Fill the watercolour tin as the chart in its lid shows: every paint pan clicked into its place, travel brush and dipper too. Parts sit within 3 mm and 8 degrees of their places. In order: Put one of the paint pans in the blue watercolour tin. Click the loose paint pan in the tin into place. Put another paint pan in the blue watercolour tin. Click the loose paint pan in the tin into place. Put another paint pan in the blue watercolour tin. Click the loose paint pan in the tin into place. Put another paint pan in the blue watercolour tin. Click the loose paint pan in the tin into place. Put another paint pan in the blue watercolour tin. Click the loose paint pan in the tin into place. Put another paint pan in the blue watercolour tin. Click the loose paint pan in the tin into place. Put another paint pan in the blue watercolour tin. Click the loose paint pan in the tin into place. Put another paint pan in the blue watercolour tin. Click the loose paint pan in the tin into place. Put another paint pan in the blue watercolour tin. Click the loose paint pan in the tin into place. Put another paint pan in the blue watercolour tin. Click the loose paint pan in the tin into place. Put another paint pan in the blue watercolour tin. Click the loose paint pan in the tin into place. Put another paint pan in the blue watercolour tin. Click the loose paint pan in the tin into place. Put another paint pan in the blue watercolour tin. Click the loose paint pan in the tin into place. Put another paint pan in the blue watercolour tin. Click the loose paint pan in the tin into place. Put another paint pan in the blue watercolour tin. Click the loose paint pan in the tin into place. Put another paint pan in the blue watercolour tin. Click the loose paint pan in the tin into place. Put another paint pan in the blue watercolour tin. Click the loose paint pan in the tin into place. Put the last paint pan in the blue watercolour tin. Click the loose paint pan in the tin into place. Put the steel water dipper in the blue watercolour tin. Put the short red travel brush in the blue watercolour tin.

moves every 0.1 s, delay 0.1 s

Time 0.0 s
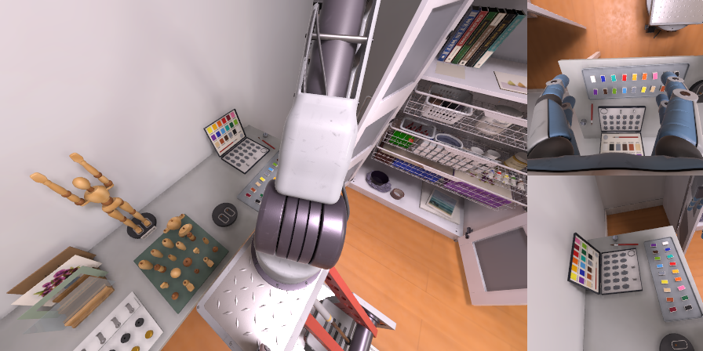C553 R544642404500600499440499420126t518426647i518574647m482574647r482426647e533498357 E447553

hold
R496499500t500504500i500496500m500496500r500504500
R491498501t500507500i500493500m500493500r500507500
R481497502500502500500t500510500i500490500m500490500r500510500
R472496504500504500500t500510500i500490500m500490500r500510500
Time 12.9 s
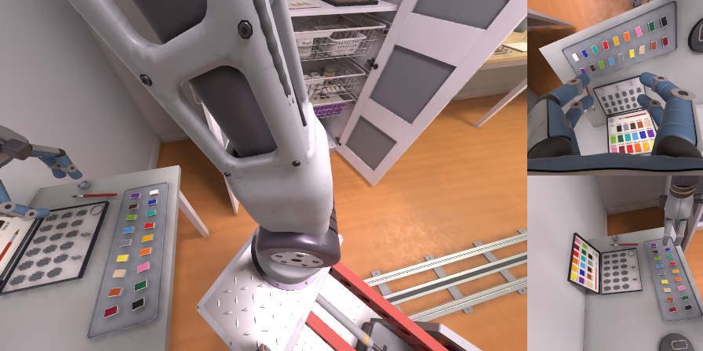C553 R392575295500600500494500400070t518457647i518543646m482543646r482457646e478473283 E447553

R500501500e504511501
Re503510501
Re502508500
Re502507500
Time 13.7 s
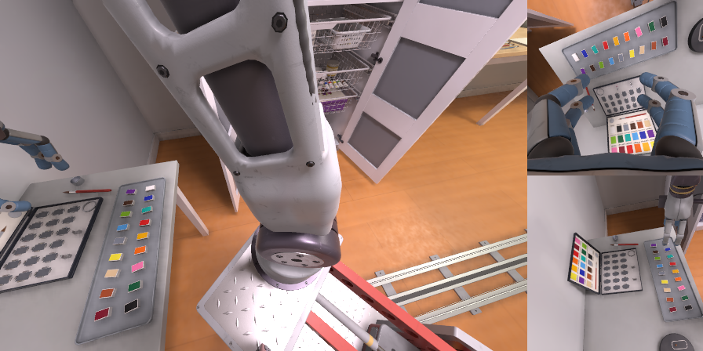C552 R396565296500600500494500400070t518457647i518543646m482543646r482457646e484469285 E447553

hold
hold
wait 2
Re501503500
R500500500
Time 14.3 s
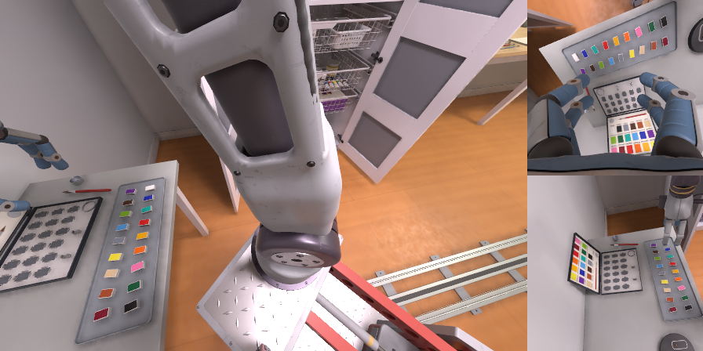C553 R393566295500600500494500400070t518457647i518543646m482543646r482457646e481471284 E447553

Re502506500
Re503508500
Re503510500
R500499500e504510500
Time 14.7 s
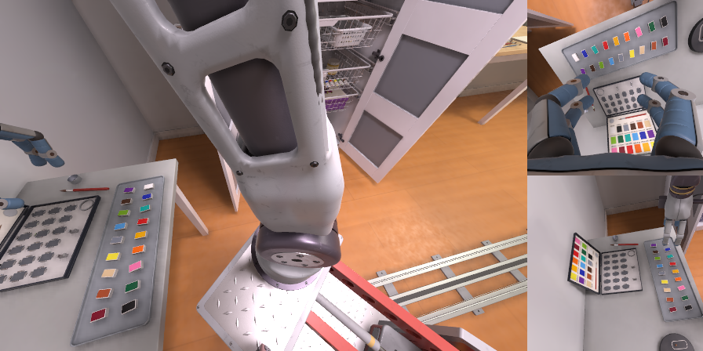C553 R394563296500600500493500400070t518457647i518543646m482543646r482457646e483470285 E447553

Re504511500
Re504513500
Re504514500
Re504516500
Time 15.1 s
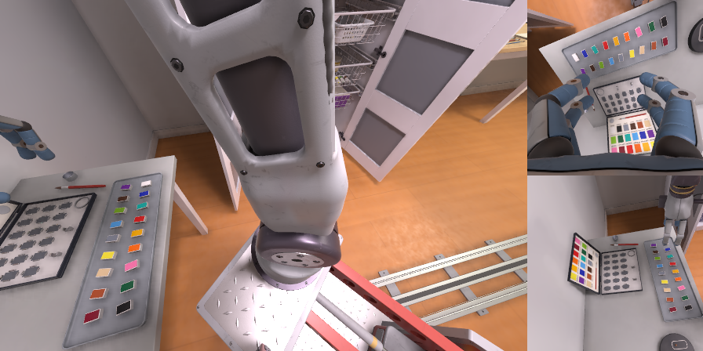C552 R396558295500600500494500400070t518457647i518543646m482543646r482457646e486470284 E447553

Re504517500
Re504519500
R500499500e504520500
Re504521500
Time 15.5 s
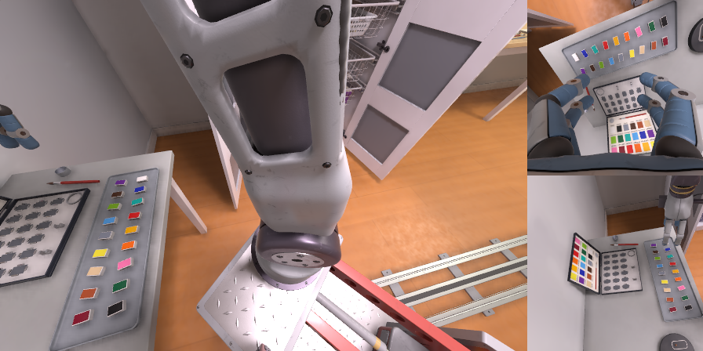C553 R395556292500600500493500400070t518457647i518543646m482543646r482457646e487475280 E447553

Re503521500
Re502521500
Re502521500
Re502522500
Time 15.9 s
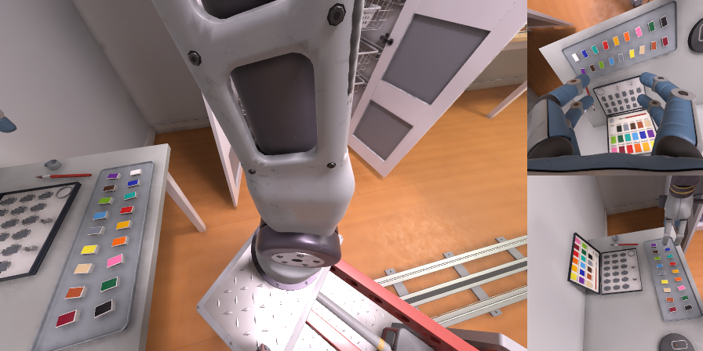C552 R398545295500600500494500400070t518457647i518543646m482543646r482457646e491473284 E447553

Re501523499
Re501523499
Re500523499
Re499523499
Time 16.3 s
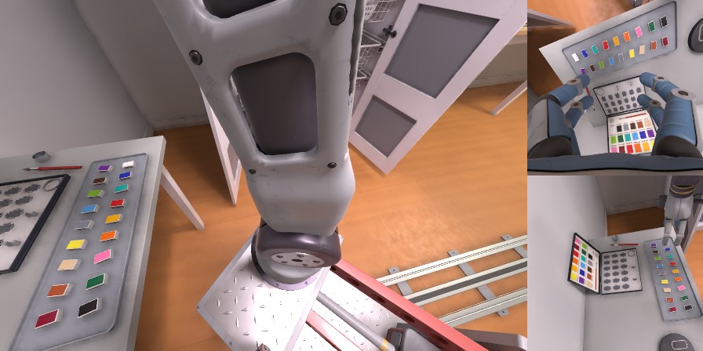C553 R392532298500600500493500400070t518457647i518543646m482543646r482457646e486470286 E447553

Re499523499
Re498523499
Re498523499
Re497523499
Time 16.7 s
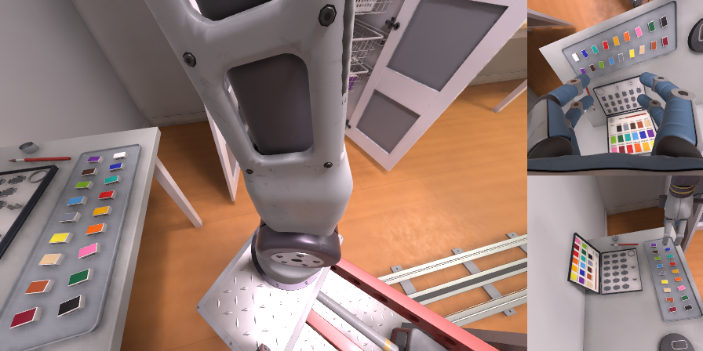C554 R394523290500600500495500400070t518457647i518543646m482543646r482457646e487470279 E447553

Re497523499
Re496524499
Re495525499
Re494526499
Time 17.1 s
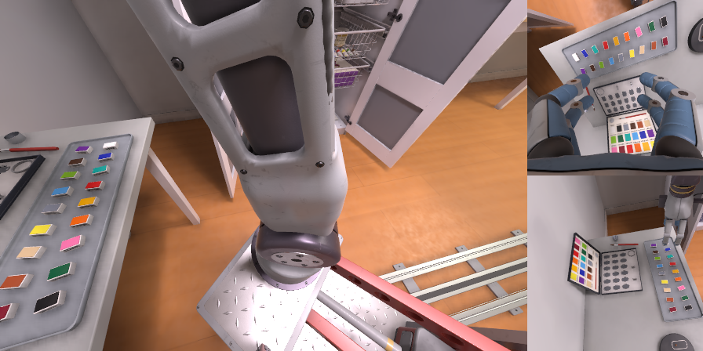C553 R393512300500600500493500400070t518457647i518543646m482543646r482457646e485468287 E447553

Re494526499
Re493526499
R500501500e492526499
Re492523499
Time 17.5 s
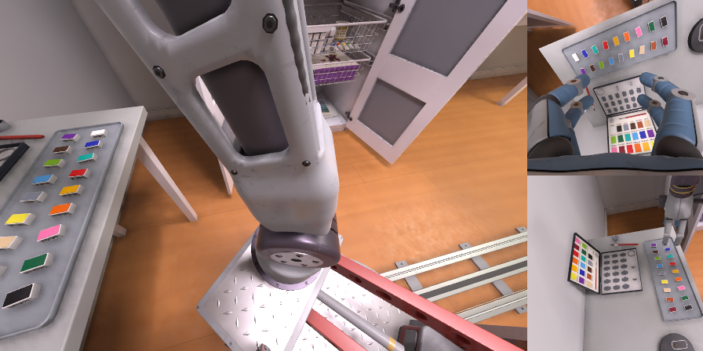C552 R393506297500600500493500400070t518457647i518543646m482543646r482457646e482473284 E447553

Re493520499
Re494516499
R501501500e495514499
Re495512500
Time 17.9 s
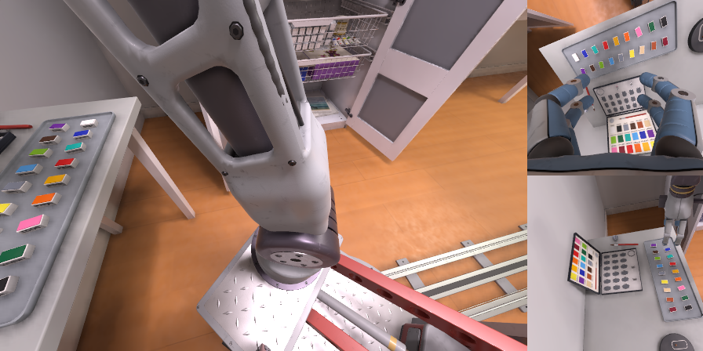C552 R390498298500600500493500400070t518457647i518543646m482543646r482457646e476472285 E447553

Re496511500
hold
Re498506500
hold
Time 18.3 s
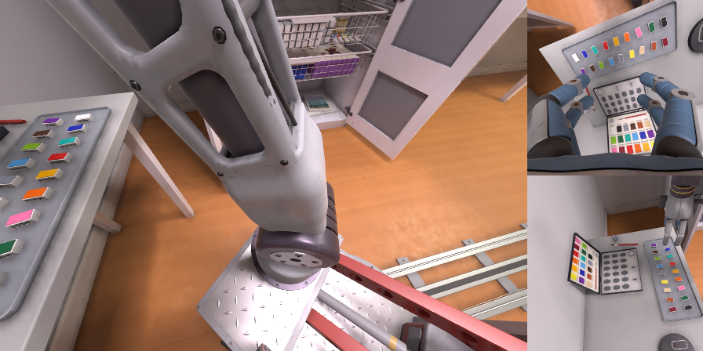C553 R388497295500600500495500400070t518457647i518543646m482543646r482457646e472474283 E447553

hold
hold
hold
E506498
E524490
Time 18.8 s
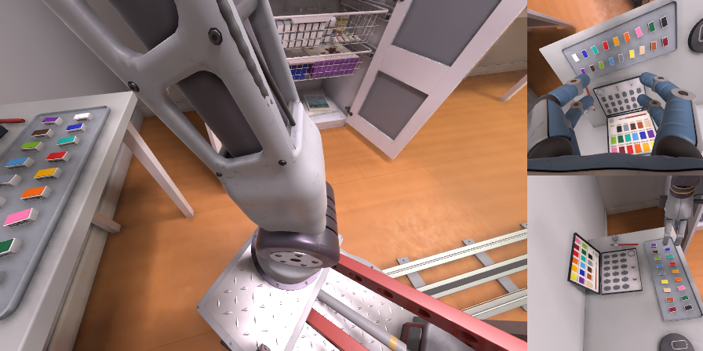C553 R387496296500600500495500400070t518457647i518543646m482543646r482457646e472474283 E447552

E554478
E589464
E621451
E644442
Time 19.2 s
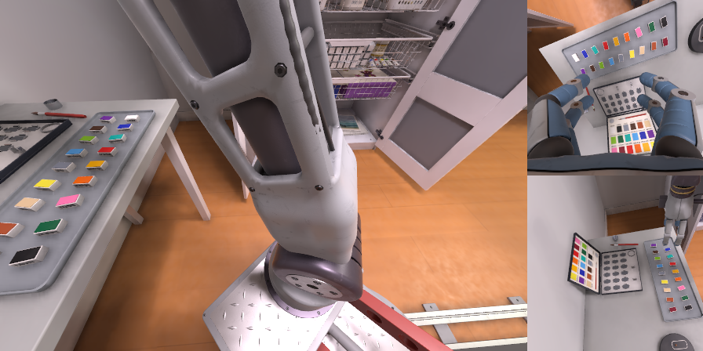C548 R401497316500600500477500403070t518457647i518543646m482543646r482457646e482474289 E463546

E656437
E657436
E645441
E623450
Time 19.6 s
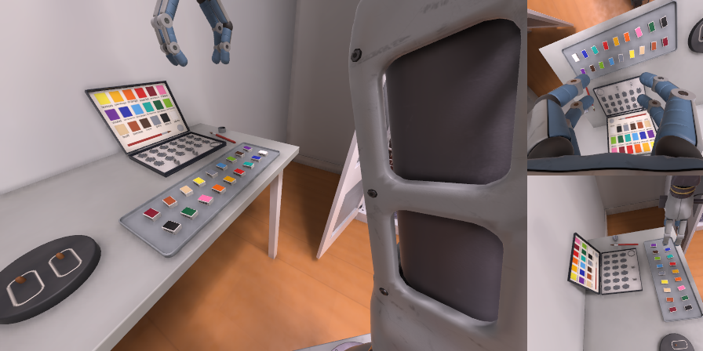C535 R468502353500600500426500433070t518457647i518543646m482543646r482457646e520480284 E500531

E591463
E555478
hold
hold
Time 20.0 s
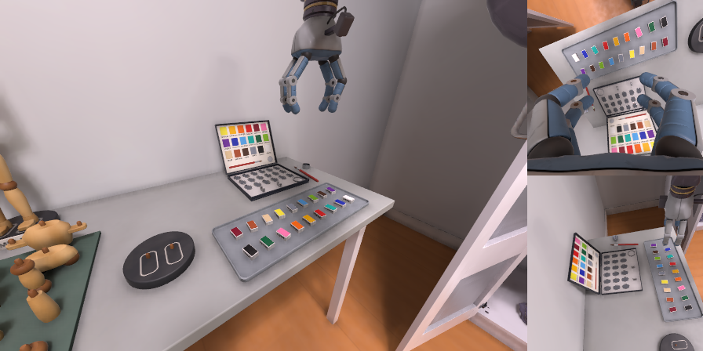C523 R525502356500600500405500470070t518457647i518543646m482543646r482457646e543479272 E518524

hold
hold
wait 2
R497508499t500502500i500498500m500498500r500502500
R492517498501500500500t500506500i500494500m500494500r500506500
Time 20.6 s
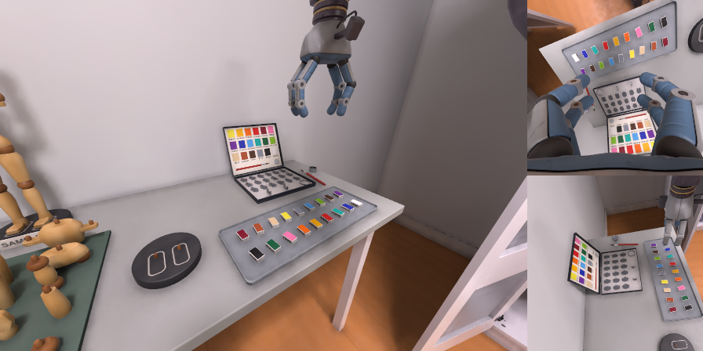C523 R530503355500600500404500474070t518457647i518543646m482543646r482457646e545479270 E518524

R487528495504499501500t500509500i500491500m500491500r500509500
R483536493507498502500t500511500i500489500m500489500r500511500
R479544491510497503500t500511500i500488500m500488500r500512500
R477550490510497503500t500511500i500488500m500488500r500512500
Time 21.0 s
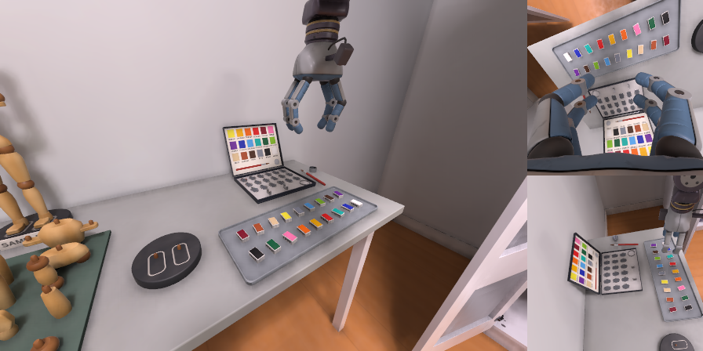C523 R524515353498600506404500472050t518467647i518533646m482533646r482466647e546475257 E518524

R476551489510497503500i500492500m500492500r500508500
R476552490510497504500t500512497i500484496m500484496r500516496
R476552490510497504500t500501500i500499500m500499500r500501500
R477552490510497504500t500502501i500499501m500499501r500501501
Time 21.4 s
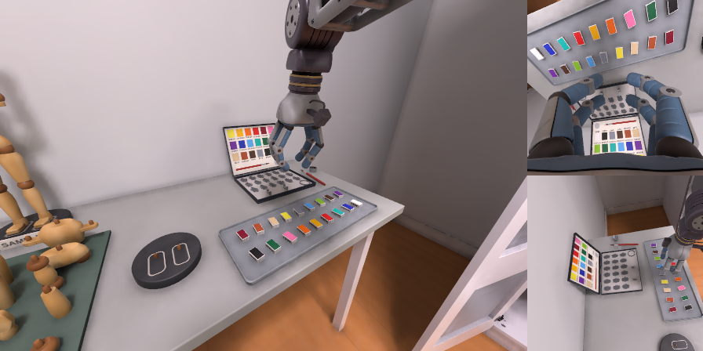C523 R513538349492597522405500468022t518481645i518518645m482518645r482482645e547473245 E518524

R478548491510497504500t500508498i500488497m500488497r500512497
R481542491510497504500t500524490i500467484m500467484r500533484
R485532493510497504500t500503499i500496499m500496499r500504499
R490522494509497504500t500490504i500513505m500513505r500487505
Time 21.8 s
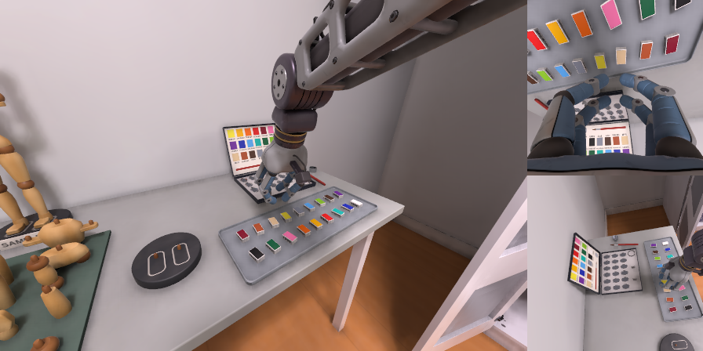C523 R506554345487594533407500464000t518492642i518504640m482505641r482494641e548472239 E518524

R495511497506498502500
Rt500493502
hold
Rr500499500
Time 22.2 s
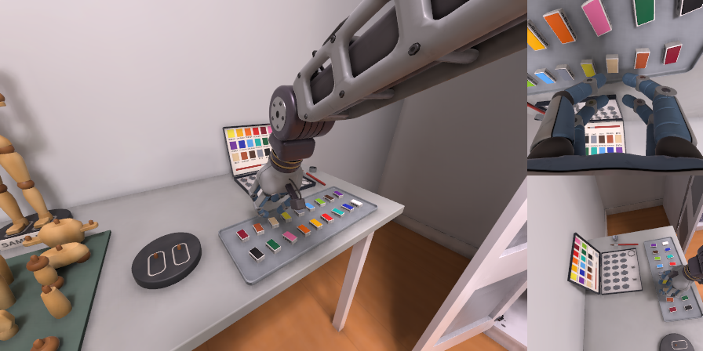C523 R504558345484591539407500462025t518479647i518520647m482520647r482480647e549472237 E518524

R500500500
R501504500
R502512501
R502517502500501501500
R501515502
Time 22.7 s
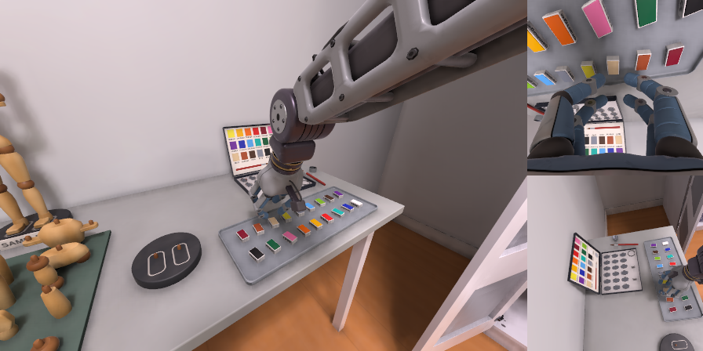C523 R505561345484591539407500462025t518479646i518520647m482520647r482480647e548472239 E518524

R501509501
hold
hold
hold
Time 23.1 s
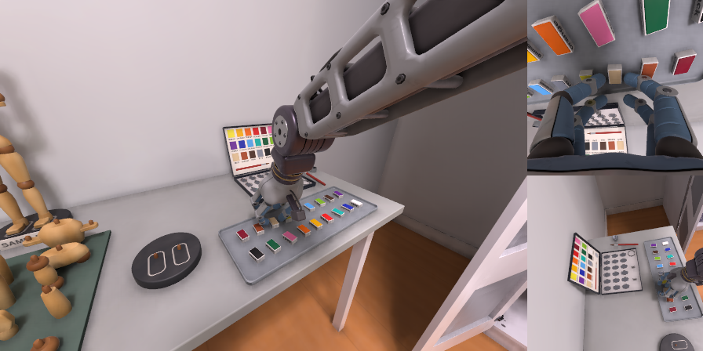C523 R505565345484591539407499463025t518479646i518520647m482520647r482480647e548472240 E518524

R499501500
R499503500
R500505500
R500506500
R500500500
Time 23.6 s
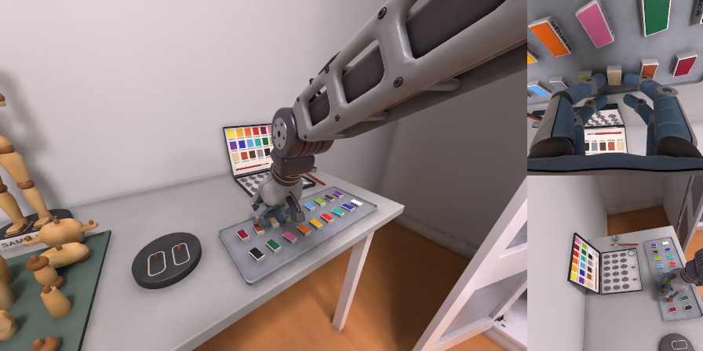C523 R505566345484591539407499463025t518479646i518520646m482520647r482480647e548472240 E518524

hold
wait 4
Ri500499500m500499500r500501500
Rt500503500i500496500m500496500r500504500
R500501500501500499500t500505500i500495500m500495500r500505500
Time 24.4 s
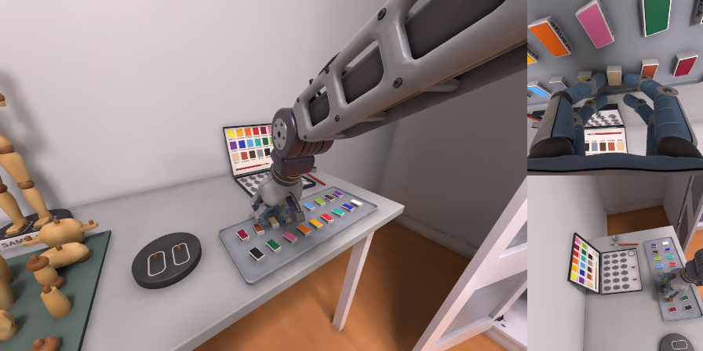C523 R505566345484591539407499463025t518479646i518520647m482520647r482480647e548472240 E518524

Ri500495500m500495500r500505500
Rt500503499i500494498m500494498r500506498
Rt500513495i500480492m500480492r500520492
R501501500t500521490i500470484m500471484r500529484
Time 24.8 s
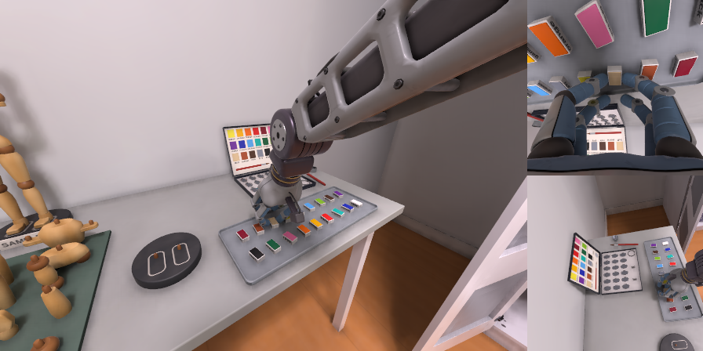C523 R505566345484590540407500463016t518484646i518516646m482513646r482487646e548472240 E518524

Rt500515494i500479491m500483492r500517492
R500496500t500507497i500489496m500497499r500503499
R500489500t500505498i500492497m500500501r500500501
R498481505500499500500t500504499i500493498m500501501r500499501
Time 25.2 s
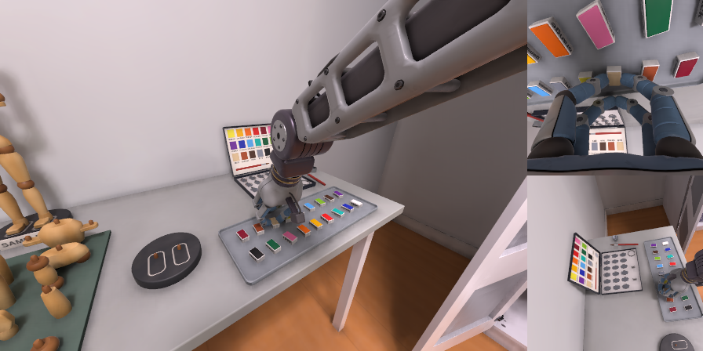C523 R505565345485590540407500463014t518485646i518515646m482506643r482494643e548472239 E518524

R496476513500498500500i500494498r500499500
R492480525500497500500m500501500r500499500
R487490537500496500500t500504498i500495498m500502500r500498500
R484500546500496500500i500496499r500498501
